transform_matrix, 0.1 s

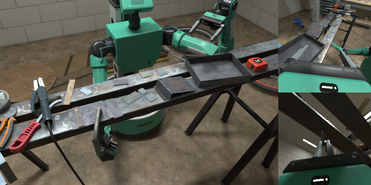R 699 -412 735, 18 -6 98, -74 -67 9, 14. L 538 145 1025, 31 -82 -48, -95 -32 -7, 110. Camera 1358 -538 1563, -68 30 -66, 39 92 1
right matrix: -0.648 -0.740 0.182 0.699 0.743 -0.666 -0.065 -0.412 0.169 0.093 0.981 0.735; gripper: 0.014
left matrix: 0.093 -0.945 0.312 0.538 -0.481 -0.318 -0.817 0.145 0.872 -0.074 -0.484 1.025; gripper: 0.110

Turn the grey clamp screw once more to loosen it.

right matrix: -0.191 -0.965 0.178 0.695 0.977 -0.205 -0.066 -0.408 0.100 0.161 0.982 0.735; gripper: 0.000
left matrix: 0.093 -0.945 0.313 0.538 -0.480 -0.318 -0.818 0.145 0.872 -0.074 -0.483 1.025
